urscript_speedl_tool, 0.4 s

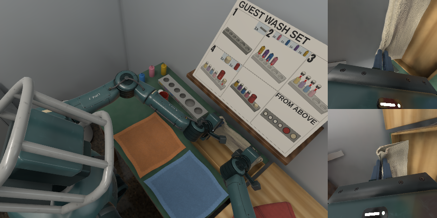R 383 798 363, 66 54 52, -43 84 -34, 6. L 272 797 505, 67 54 51, -42 84 -33, 5. Base. Camera 939, 3 81 59, 100 -4 0

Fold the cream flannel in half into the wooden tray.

speedl(in_tool([0.001, -0.007, 0.054, 0.02, 0.01, 0.01]), a=5) # right
rq_move(244) # right
speedl(in_tool([0.000, -0.007, 0.057, 0.01, 0.00, 0.00]), a=5) # left
rq_move(255) # left
set_base([0.000, 0.000, 0.000])
